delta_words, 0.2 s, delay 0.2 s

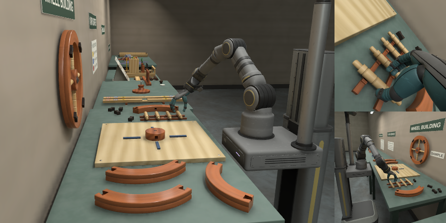R 70 416 1610, 0 100 0, -99 0 -14, 41, tips 13 14 104, 18 66 105, 4 68 105. Base. Camera 463, 0 26 97, 100 -1 0

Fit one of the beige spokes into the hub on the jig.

R down 4 close 3t499503500i500496500m500495500 B500500500
